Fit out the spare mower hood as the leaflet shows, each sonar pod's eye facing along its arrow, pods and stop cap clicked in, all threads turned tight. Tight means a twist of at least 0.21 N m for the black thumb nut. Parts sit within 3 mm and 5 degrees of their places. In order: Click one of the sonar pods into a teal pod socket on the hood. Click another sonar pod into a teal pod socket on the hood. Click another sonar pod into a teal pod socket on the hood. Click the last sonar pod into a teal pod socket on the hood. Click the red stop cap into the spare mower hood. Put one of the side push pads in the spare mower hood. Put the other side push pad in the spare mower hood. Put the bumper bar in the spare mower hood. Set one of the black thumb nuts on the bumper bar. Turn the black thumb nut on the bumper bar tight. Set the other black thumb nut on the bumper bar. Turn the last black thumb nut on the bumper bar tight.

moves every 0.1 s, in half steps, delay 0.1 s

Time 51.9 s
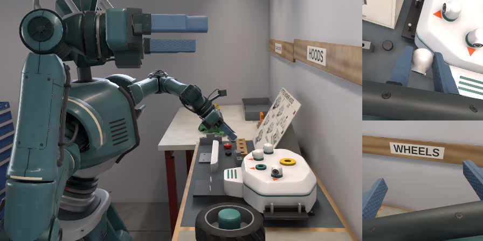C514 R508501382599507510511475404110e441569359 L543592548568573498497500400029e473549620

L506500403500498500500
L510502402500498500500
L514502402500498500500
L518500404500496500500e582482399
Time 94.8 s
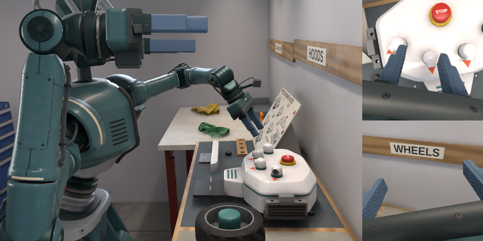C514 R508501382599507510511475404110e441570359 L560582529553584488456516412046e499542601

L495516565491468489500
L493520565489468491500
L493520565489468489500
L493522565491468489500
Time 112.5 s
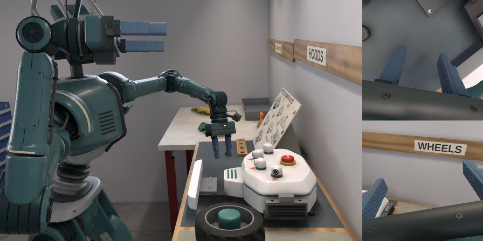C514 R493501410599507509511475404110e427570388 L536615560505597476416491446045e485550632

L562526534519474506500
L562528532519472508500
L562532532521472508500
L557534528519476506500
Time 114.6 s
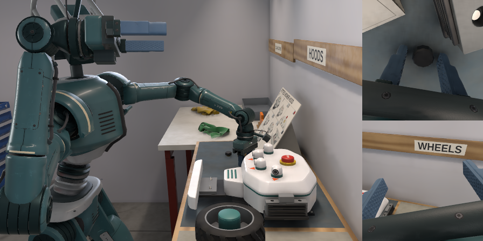C514 R493501410599507509511475404110e427570388 L556634572500600500434500425039e498557614

hold
hold
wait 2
L500496500
L500490500
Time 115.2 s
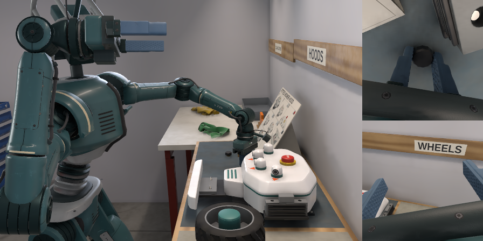C514 R493501410599507509511475404110e427570388 L556634572500600500434500425028e498557614

L500478500
L500470500
L502470500
L500478500
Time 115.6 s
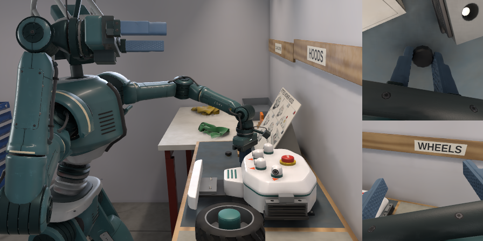C514 R493501410599507509511475404110e427570388 L556630571500600500434500425028e498555615

L500488500
L500496500
hold
hold
L489492493500492500500
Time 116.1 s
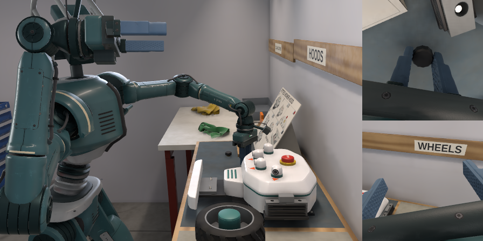C514 R493501410599507509511475404110e427570388 L556627571500600500434500425028e498554615

L474482485500484500500
L461472476500476500500e489476515
L451464471500468500500e489470515
L446462467500464502500
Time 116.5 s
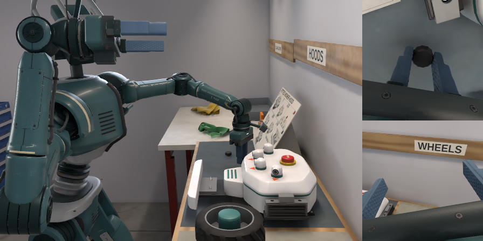C514 R493501410599507509511475404110e427570388 L551623568500600500443500418028e497551617

L448466463500464502500
L450468461500464502500
L450470461500464502500
L450472459500464500500
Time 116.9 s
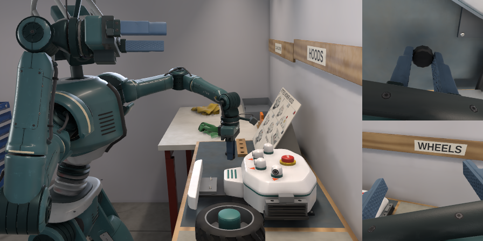C514 R493501410599507509511475404110e426569388 L540616560500600500468500405028e495546619

L451476457500464500500
L453480453500464502500
L455484450500464502500
L456490446500464500500
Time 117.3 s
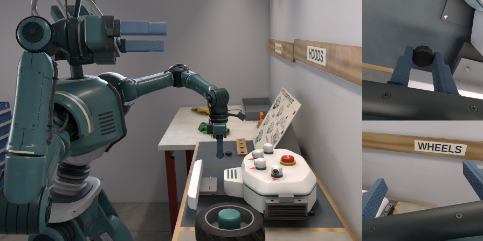C514 R493501410599507509511475404110e426569388 L529610551500600500495500400028e496543617

L458496442500464500500
L464498439500464502500
L467500437500464502500
L473500434500464500500
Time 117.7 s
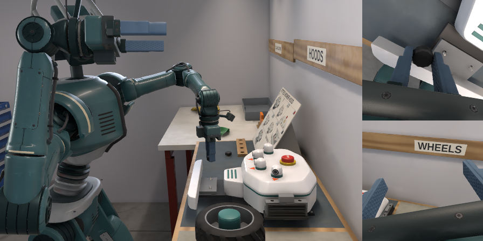C514 R493501410599507509511475404110e426569388 L520609538500600500522500402028e500541610

L477500432500464500500e522488435
L483500431500462500500
L489502431500464500500
L493506428500464500500
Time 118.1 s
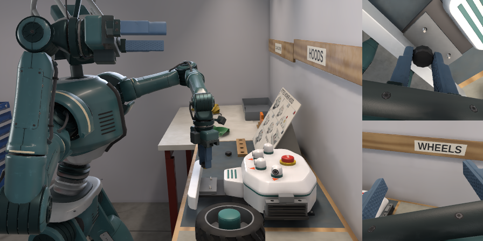C514 R493501410599507509511475404110e426569388 L514609523500600500549500413028e504539596

L497510432500466500500
L497516452500476500500
L498520476500488500500
L501514492
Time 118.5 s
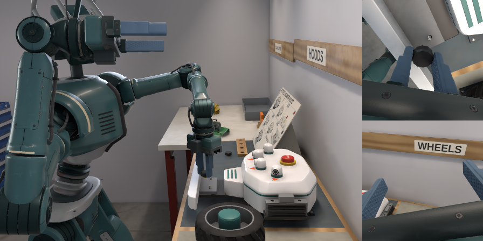C514 R493501410599507509511475404110e426570388 L513611509500600500568500426028e507540582

L502504498
hold
hold
L504504504
L511510507
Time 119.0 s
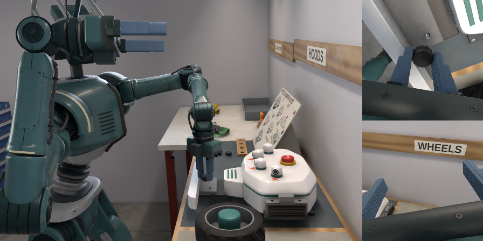C514 R493501410599507509511475404110e426570388 L513613508500600500569500428028e507541581

L515516509
L515518511
L511516507
L506516503500502500500
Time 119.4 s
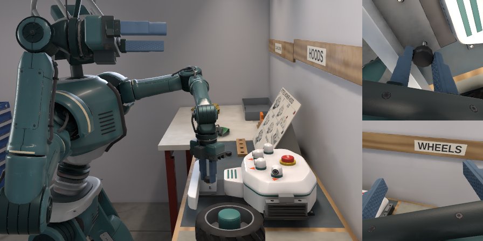C514 R493501410599507509511475404110e426570388 L516616510500600500569500428028e507543582

L502514502500514500500
L500512500500526500500
L500510500500526500500
L500508500500530500500
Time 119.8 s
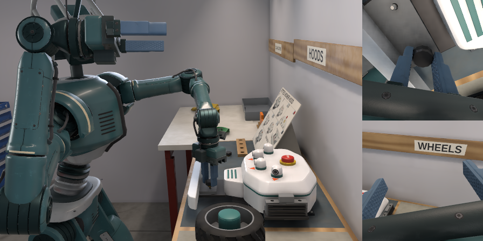C514 R493501410599507509511475404110e426570388 L517619510500600500561500421028e508545582

L500504500498558500500
L500502500498590500500
L500502500498604498500
L500502500498608500500e500502500
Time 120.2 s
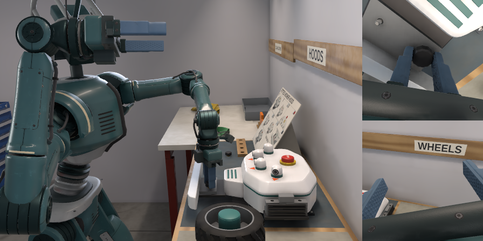C514 R493501410599507509511475404110e426570388 L517620510500600500521500402028e508546582

L500502500498610500500
L500502500496610500500
L500502500496608500500
L500502500496608500500
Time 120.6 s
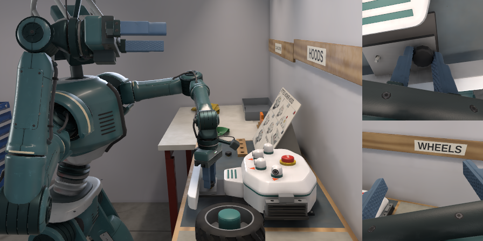C514 R493501410599507509511475404110e426569388 L517620510501600501442501419028e508547582

L500502500496608502500
L500502500496610502500e500498500
L500500500498610502500
L500500500498608502500
